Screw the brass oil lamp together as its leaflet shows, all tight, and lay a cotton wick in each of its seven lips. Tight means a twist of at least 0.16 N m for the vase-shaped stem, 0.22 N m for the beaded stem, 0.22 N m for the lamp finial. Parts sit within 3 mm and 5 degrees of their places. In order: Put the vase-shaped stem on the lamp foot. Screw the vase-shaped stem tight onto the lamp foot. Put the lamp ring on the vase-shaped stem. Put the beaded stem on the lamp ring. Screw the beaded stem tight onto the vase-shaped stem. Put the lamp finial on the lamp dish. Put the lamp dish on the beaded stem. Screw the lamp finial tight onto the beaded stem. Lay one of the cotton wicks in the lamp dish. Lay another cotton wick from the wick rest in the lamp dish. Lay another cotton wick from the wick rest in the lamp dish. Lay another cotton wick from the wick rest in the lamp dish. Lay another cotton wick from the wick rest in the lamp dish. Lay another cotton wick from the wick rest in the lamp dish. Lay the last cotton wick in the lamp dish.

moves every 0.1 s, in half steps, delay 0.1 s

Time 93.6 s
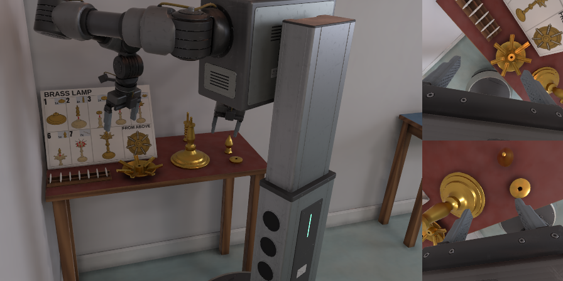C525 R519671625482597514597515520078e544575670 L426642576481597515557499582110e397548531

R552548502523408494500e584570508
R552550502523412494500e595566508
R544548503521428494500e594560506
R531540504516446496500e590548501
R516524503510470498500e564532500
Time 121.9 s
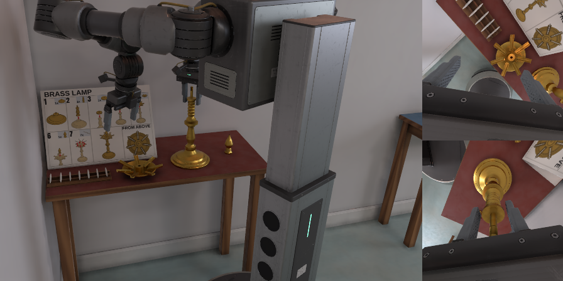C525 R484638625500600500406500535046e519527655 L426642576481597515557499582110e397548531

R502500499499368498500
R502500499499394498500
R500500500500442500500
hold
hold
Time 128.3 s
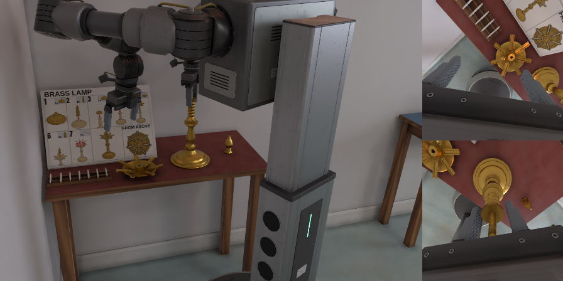C525 R484639625500600500521500598045e520530657 L426642576481597515557499582110e397548531

R500500500500374500500
R500500500500374500500e499494498
R502500499500374500500
R500500500500372500500e505506507
R501500502500372500500
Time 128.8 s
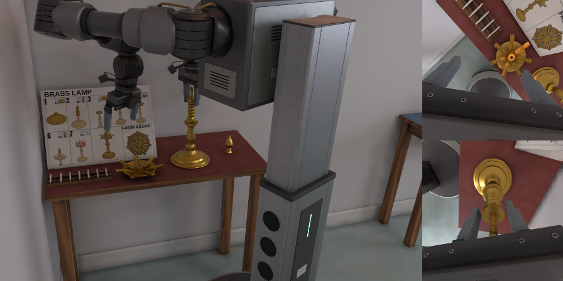C525 R484638625500600500417500556045e519527655 L426642576481597515557499582110e397548531

R500500500499372498500
R500498500500374500500
R499500498500400500500
R500500500500446500500
R500500500500482500500
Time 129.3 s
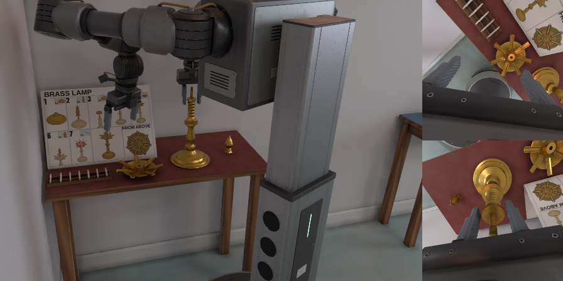C525 R484639625500600500407500462045e518525653 L426642576481597515557499582110e397548531

hold
hold
R502500499500500500460
R502500499500500500460
R500500500500500500460
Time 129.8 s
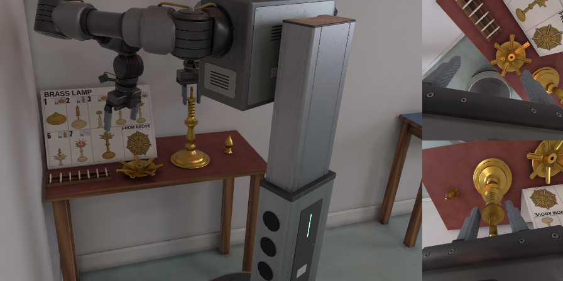C525 R484638625500600500409500459045e519525653 L426642576481597515557499582110e397548531

R503500501500502500465
R503500501500510500500
R502500499500550500500
R502500499500594500500
R503500501500622500500
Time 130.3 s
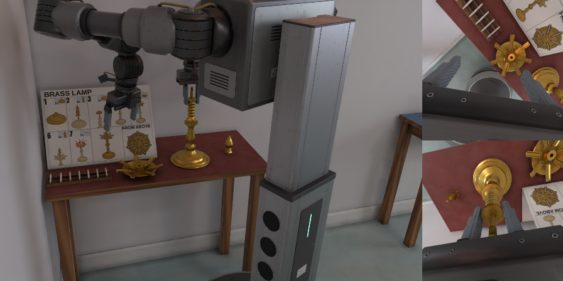C525 R484638625500600500405500470035e519526654 L426642576481597515557499582110e397548531

R503500501500628500500e507520512
R503500501500628500500
R503500501500630500500
R503500501498630501500
R503500501498630501500e509522512
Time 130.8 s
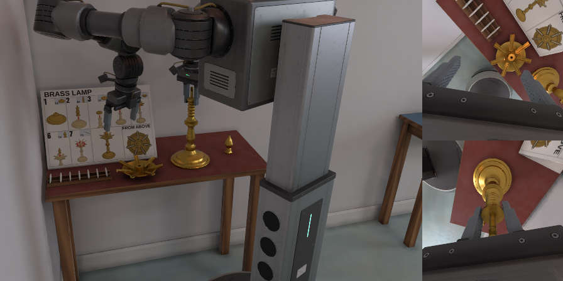C525 R484639625500600500436500577035e521532658 L426642576481597515557499582110e397548531

R502500499500628500500
R504500499500628500500
R504500499500628500500
R504500499500630500500
R504500499498630501500e507520508
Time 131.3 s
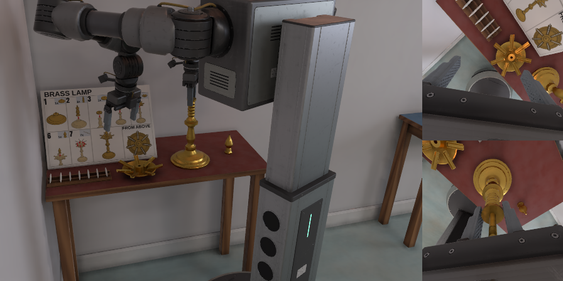C525 R484639625500600500539500592035e523538660 L426642576481597515557499582110e397548531

R504500499498628501500
R502500499498628501500
R502500499498628501500
R502500499500630500500e504520505
R502500499500628500500
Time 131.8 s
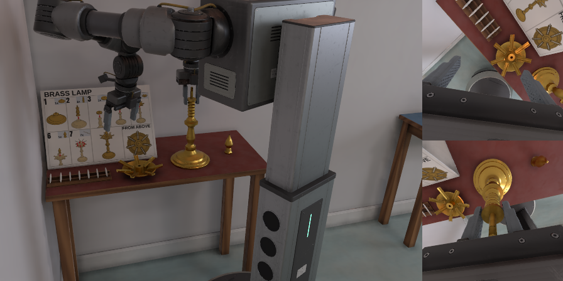C525 R484639625500600500600500507035e524543662 L426642576481597515557499582110e397548531

R501500497500628500500e500502500
R502500499500628500500e500496500
R502500499500628500500
R502500499500630500500e503510503
R502500499500628500500e500496500
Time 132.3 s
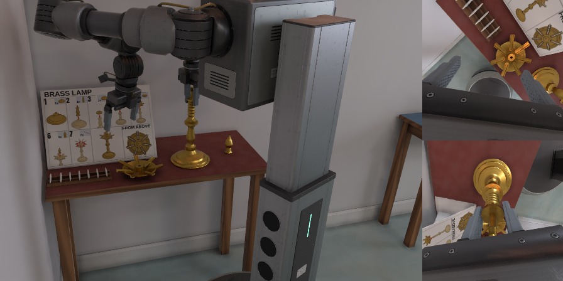C525 R484639625500600500552500415035e525545663 L426642576481597515557499582110e397548531

R502500499500622500500
R502500499500580500500
Re499502498
hold
hold
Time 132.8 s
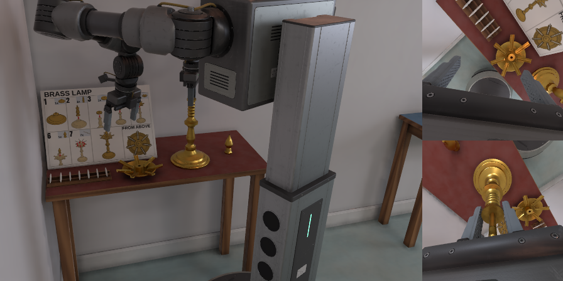C525 R484639625500600500486500401035e525545663 L426642576481597515557499582110e397548531

hold
R500500500500500500511
hold
hold
hold
R500500500500474500500
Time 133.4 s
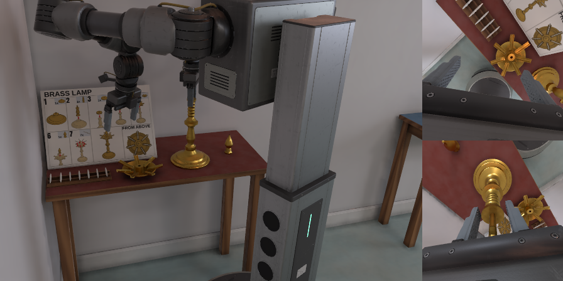C525 R484639625500600500486500401046e525544663 L426642576481597515557499582110e397548531

R500500500500428500500
R500498500500390500500e493478492
R500498500501374502500
R502498499500374500500
R502500499500372500500
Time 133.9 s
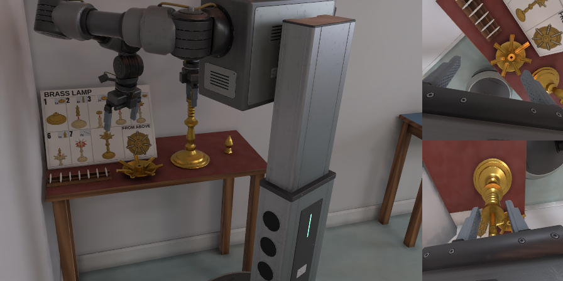C525 R484639625500600500556500417046e524540661 L426642576481597515557499582110e397548531

R500500500500372500500e492476490
R500500500500372500500
R500498500500374500500
R502500499500374500500e495476491
R500500500500372500500
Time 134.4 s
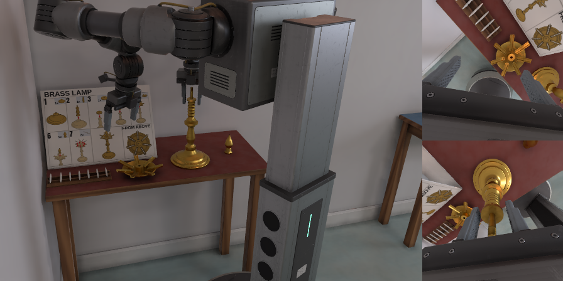C525 R484639625500600500599500511046e522535659 L426642576481597515557499582110e397548531

R500500500500372500500
R500500500500372500500
R500498500500372500500e494476489
R502500499500374500500
R500498500500372500500e493470486
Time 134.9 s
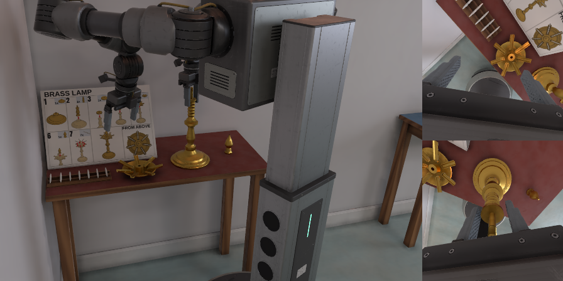C525 R484639625500600500536500593046e520530656 L426642576481597515557499582110e397548531

R500500500500372500500e494484489
R500500500500372500500e499496498
R500500500500372500500
R501500502500374500500e504502505
R500498500500374500500
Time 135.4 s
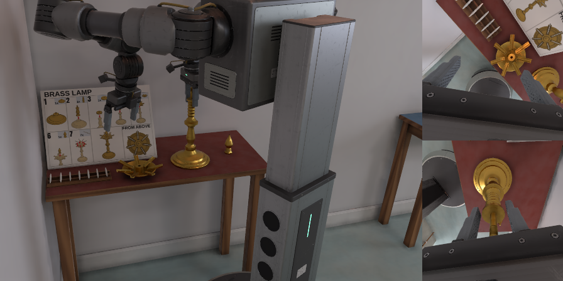C525 R484639625500600500433500574046e519527655 L426642576481597515557499582110e397548531

R502500499500372500500e500502500
R500500500500372500500e501502502
R502500499499372498500
R500500500499398498500
R500500500500446500500
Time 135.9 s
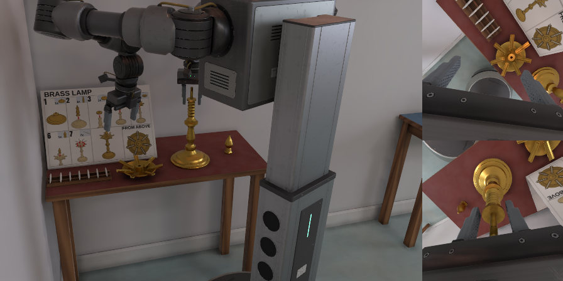C525 R484639625500600500403500476046e519527654 L426642576481597515557499582110e397548531

R500500500
R500498500500498500500
hold
R500500500
R500500500500500500460
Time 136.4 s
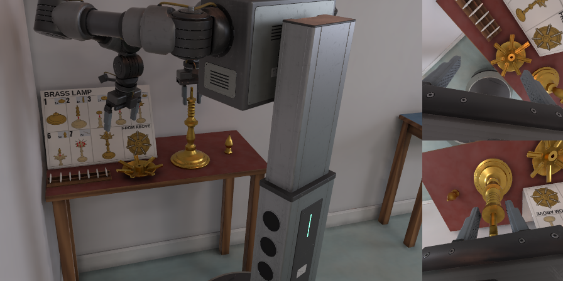C525 R484639625500600500407500462046e519526654 L426642576481597515557499582110e397548531

R500500500500500500460
R500500500500500500460
R500500500500502500460
hold
R502500499500500500500
R502500499500506500500
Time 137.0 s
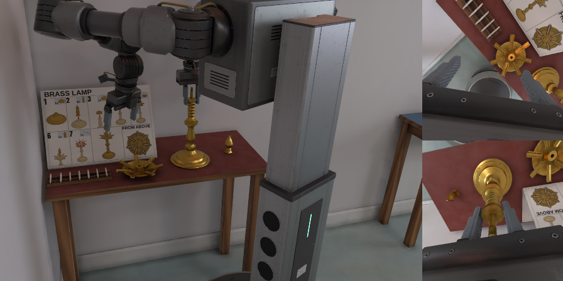C525 R484639625500600500407500463035e519527654 L426642576481597515557499582110e397548531

R502500499500544500500
R502500499500588500500
R502500499500614500500
R502500499500618500500
R502500499500620500500
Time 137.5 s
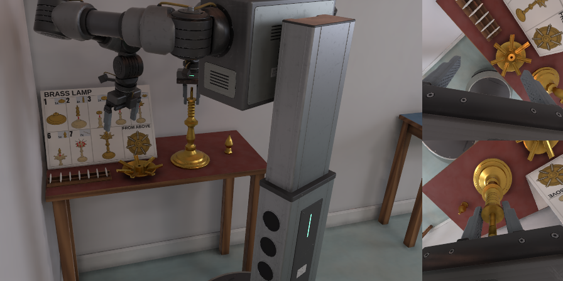C525 R484639625500600500402500520035e520531657 L426642576481597515557499582110e397548531

R502500499500620500500e509518512
R502500499500620500500
R502500499501618502500
R502500499501620502500
R502500499501620502500e509518512
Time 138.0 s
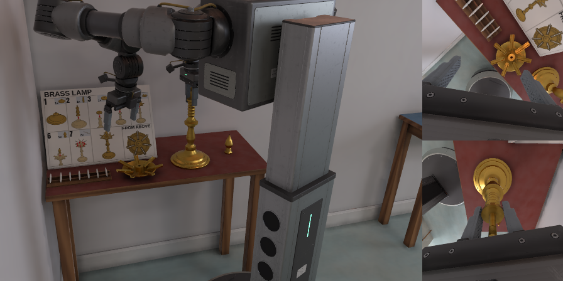C525 R484639625501600500457500590035e522535659 L426642576481597515557499582110e397548531

R502500499500620500500
R502500499500618500500
R502500499500620500500
R502500499500618500500e504516505
R502500499500618500500
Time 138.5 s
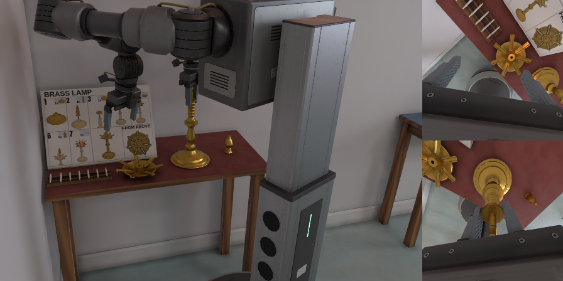C525 R484639625500600500563500578035e524541661 L426642576481597515557499582110e397548531

R502500499500618500500
R502500499500620500500
R502500499500618500500e504516505
R502500499500618500500e501494502
R502500499500618500500e501490502
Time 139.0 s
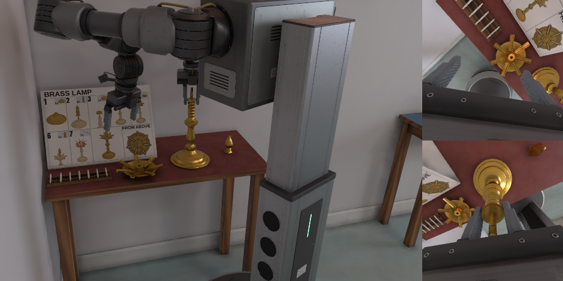C525 R484639625500600500600500498035e525545662 L426642576481597515557499582110e397548531

R502500499500620500500
R502500499500618500500e503512503
R502500499500608500500e500496500
R502502499500596500500e497492497
R502500499501578502500
